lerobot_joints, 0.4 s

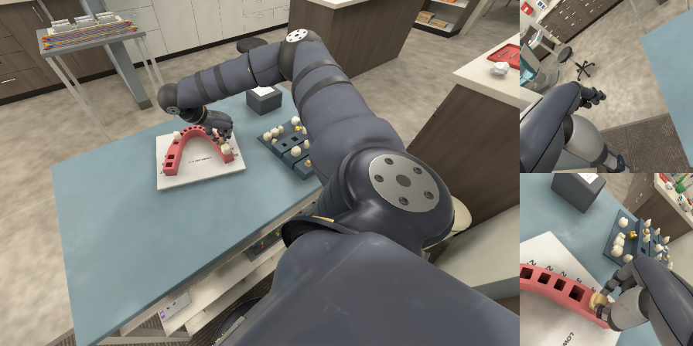R joints 96 48 -114 88 76 -102 149, 525 -391 79, -1 0 -100, -32 -95 0, 4, tips 16 33 124, 16 58 126, 7 45 62, -11 43 56, -22 42 51. L joints 86 61 -55 127 74 -99 59, 460 240 311, 0 0 -100, -100 0 0, 96, tips 15 12 123, 21 -106 124, 4 -106 125, -13 -107 122, -28 -104 102. Torso joints 722. Base. Head -52 52. Camera 97 -59 567, 38 -48 -79, -78 -62 0
{"right_j1.pos": 95.5, "right_j2.pos": 47.6, "right_j3.pos": -114.1, "right_j4.pos": 88.1, "right_j5.pos": 75.7, "right_j6.pos": -102.2, "right_j7.pos": 148.8, "right_grip.pos": 4, "right_thumb_x.pos": 15.8, "right_thumb_y.pos": 32.6, "right_thumb_z.pos": 123.7, "right_index_x.pos": 16.3, "right_index_y.pos": 58.4, "right_index_z.pos": 125.6, "right_middle_x.pos": 6.7, "right_middle_y.pos": 44.9, "right_middle_z.pos": 62.3, "right_ring_x.pos": -10.5, "right_ring_y.pos": 43.2, "right_ring_z.pos": 55.7, "right_little_x.pos": -22.1, "right_little_y.pos": 41.9, "right_little_z.pos": 51.0, "left_j1.pos": 86.4, "left_j2.pos": 61.4, "left_j3.pos": -54.9, "left_j4.pos": 127.3, "left_j5.pos": 74.3, "left_j6.pos": -99.4, "left_j7.pos": 58.7, "left_grip.pos": 100, "left_thumb_x.pos": 15.1, "left_thumb_y.pos": 12.0, "left_thumb_z.pos": 123.1, "left_index_x.pos": 21.1, "left_index_y.pos": -105.7, "left_index_z.pos": 124.2, "left_middle_x.pos": 4.0, "left_middle_y.pos": -106.2, "left_middle_z.pos": 125.3, "left_ring_x.pos": -12.5, "left_ring_y.pos": -106.9, "left_ring_z.pos": 121.5, "left_little_x.pos": -28.1, "left_little_y.pos": -104.4, "left_little_z.pos": 102.2, "t1.pos": 722.5, "forward.pos": 0.0, "left.pos": 0.0, "turn_left.pos": 0.0, "pan.pos": -51.6, "tilt.pos": 51.9}

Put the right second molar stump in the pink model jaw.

{"right_j1.pos": 94.9, "right_j2.pos": 47.3, "right_j3.pos": -114.1, "right_j4.pos": 87.4, "right_j5.pos": 75.4, "right_j6.pos": -101.7, "right_j7.pos": 148.5, "right_grip.pos": 0, "right_thumb_x.pos": 18.1, "right_thumb_y.pos": 48.7, "right_thumb_z.pos": 118.2, "right_index_x.pos": 18.6, "right_index_y.pos": 40.4, "right_index_z.pos": 118.7, "right_middle_x.pos": 6.6, "right_middle_y.pos": 44.9, "right_middle_z.pos": 62.2, "right_ring_x.pos": -10.8, "right_ring_y.pos": 43.5, "right_ring_z.pos": 55.4, "right_little_x.pos": -21.7, "right_little_y.pos": 41.9, "right_little_z.pos": 51.0, "left_j1.pos": 86.4, "left_j2.pos": 61.3, "left_j3.pos": -54.9, "left_j4.pos": 127.2, "left_j5.pos": 74.3, "left_j6.pos": -99.5, "left_j7.pos": 58.7, "left_grip.pos": 100, "left_thumb_x.pos": 15.1, "left_thumb_y.pos": 12.0, "left_thumb_z.pos": 123.1, "left_index_x.pos": 21.1, "left_index_y.pos": -105.7, "left_index_z.pos": 124.2, "left_middle_x.pos": 4.0, "left_middle_y.pos": -106.2, "left_middle_z.pos": 125.3, "left_ring_x.pos": -12.5, "left_ring_y.pos": -106.9, "left_ring_z.pos": 121.5, "left_little_x.pos": -28.1, "left_little_y.pos": -104.4, "left_little_z.pos": 102.2, "t1.pos": 722.5, "forward.pos": 0.1, "left.pos": 0.0, "turn_left.pos": 0.0, "pan.pos": -51.6, "tilt.pos": 51.9}
